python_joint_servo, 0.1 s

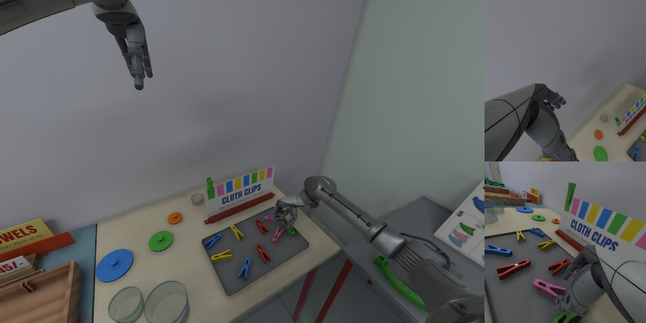R joints 23 47 -18 83 84 -68 -24, 615 -365 53, -22 27 -94, 78 63 0, 20, tips 14 26 134, 16 76 136, 7 47 80, -10 44 71. L joints 107 40 -58 91 76 -100 71, 676 20 638, 0 0 -100, -100 0 0, 104, tips 9 10 133, 25 -112 135, 7 -113 135, -11 -113 131. Torso joints 839. Base. Camera 140 -31 737, 79 -27 -56, -32 -95 0
right.servo_j([0.399, 0.816, -0.311, 1.452, 1.460, -1.183, -0.421])
right.gripper.move(0.020)
right.move_thumb(0.014, 0.026, 0.134)
right.move_index(0.016, 0.076, 0.136)
right.move_middle(0.007, 0.047, 0.080)
right.move_ring(-0.010, 0.044, 0.071)
left.servo_j([1.860, 0.700, -1.013, 1.587, 1.326, -1.750, 1.234])
left.gripper.move(0.104)
left.move_thumb(0.009, 0.010, 0.133)
left.move_index(0.025, -0.112, 0.135)
left.move_middle(0.007, -0.113, 0.135)
left.move_ring(-0.011, -0.113, 0.131)
torso.move(0.839)
base.move(0.000, 0.000, 0.000)

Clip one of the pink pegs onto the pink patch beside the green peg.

right.servo_j([0.397, 0.798, -0.318, 1.419, 1.455, -1.169, -0.450])
right.move_thumb(0.015, 0.026, 0.135)
right.move_index(0.016, 0.077, 0.135)
right.move_middle(0.007, 0.048, 0.080)
